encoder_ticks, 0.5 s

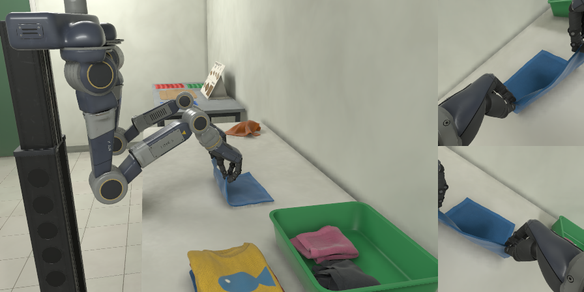R joints -31 6 15 109 -1 -78 16, 450 -71 908, -4 18 -98, 100 5 -3, 0, tips 16 42 125, 21 54 127, 4 52 126, -13 48 121, -28 49 109. L joints -9 4 4 111 6 -80 0, 449 136 904, -4 -10 -99, -99 14 3, 0, tips 9 -39 124, 17 -53 126, 4 -53 125, -12 -47 121, -28 -49 109. Torso joints 648. Base. Camera 217 -1182 1377, 18 94 -31, 98 -19 -1
1700,2120,2214,3286,2040,1157,2231,0,16,42,125,21,54,127,4,52,126,-13,48,121,-28,49,109,1947,2098,2093,3307,2120,1140,2046,0,9,-39,124,17,-53,126,4,-53,125,-12,-47,121,-28,-49,109,648,0,0,2048

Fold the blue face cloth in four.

1767,2339,2233,3044,2038,1064,2156,0,18,70,112,20,34,118,5,44,122,-13,47,121,-28,50,109,1961,2318,2094,3062,2102,1042,2037,0,18,-66,112,20,-35,119,5,-47,122,-12,-47,121,-27,-50,109,648,0,0,2048
